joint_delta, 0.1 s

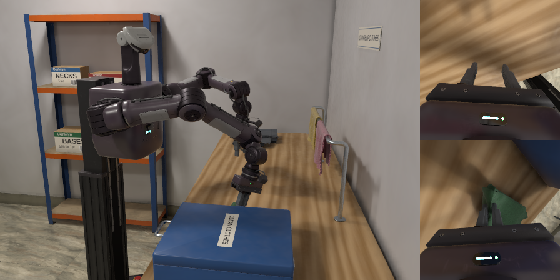R joints 103 -13 -137 61 -69 43 22, 501 -26 54, -22 -23 -95, -64 -70 32, 8. L joints 127 68 -125 117 -84 11 114, 414 324 164, 0 0 -100, -37 -93 0, 54. Torso joints 685. Base. Camera 824 -1312 674, -31 91 -26, 95 32 0

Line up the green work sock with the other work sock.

R476468467443500525482501 B500500500
